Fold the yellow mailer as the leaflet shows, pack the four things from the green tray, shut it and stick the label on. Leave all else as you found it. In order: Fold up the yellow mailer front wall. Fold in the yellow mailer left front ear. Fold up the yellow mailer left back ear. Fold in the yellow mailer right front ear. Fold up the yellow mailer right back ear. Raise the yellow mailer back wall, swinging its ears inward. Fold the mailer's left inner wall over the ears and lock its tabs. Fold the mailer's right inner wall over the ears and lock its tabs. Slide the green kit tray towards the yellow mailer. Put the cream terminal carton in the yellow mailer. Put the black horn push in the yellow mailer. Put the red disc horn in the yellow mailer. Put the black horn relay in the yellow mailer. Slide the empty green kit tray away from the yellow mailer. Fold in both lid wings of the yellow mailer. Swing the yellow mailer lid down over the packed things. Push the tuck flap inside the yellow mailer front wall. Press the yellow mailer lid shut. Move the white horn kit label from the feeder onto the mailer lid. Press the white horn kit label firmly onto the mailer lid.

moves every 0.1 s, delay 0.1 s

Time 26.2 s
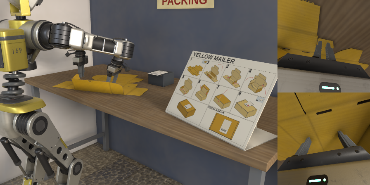C516 R455605647471595511466500406090e482541571 L407597678500600500535500594015e338530660

L520481495502500499500
L523485493504500498500e514488497
L525489492506500497500
L527495491506500495500
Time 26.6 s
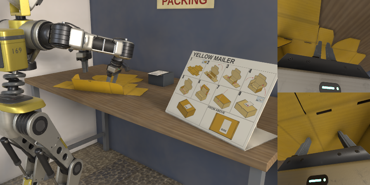C516 R455605647471595511466500406090e482541571 L414590676502600503535496594015e343526659

L527501491506500492500
L527507491505501491500
L525512492505502491500
L522517494503501493500
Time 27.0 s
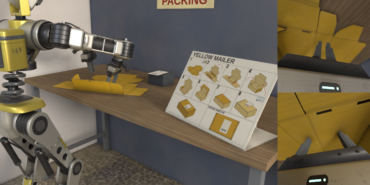C516 R455605647471595511466500406090e482541571 L426590671514598513535483592015e347526658

L517521495500501494500
L514522496499501495500
L510521498499501496500
L507519498
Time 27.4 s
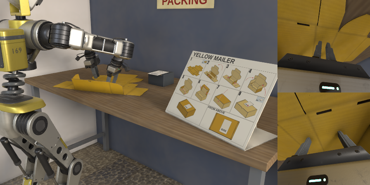C516 R455605647471595511466500406090e482541571 L433598669522597514534479592015e350531656

L504516500
L502510500e503501499
hold
L501501501
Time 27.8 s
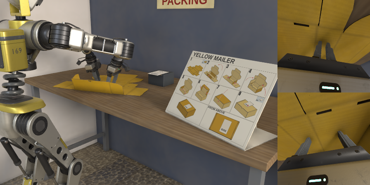C516 R455605647471595511466500406090e482541571 L434603668523596513534479592015e352534655

hold
L499499501
L494483502498500503500
L487468506496499505500
L475471510496499506500
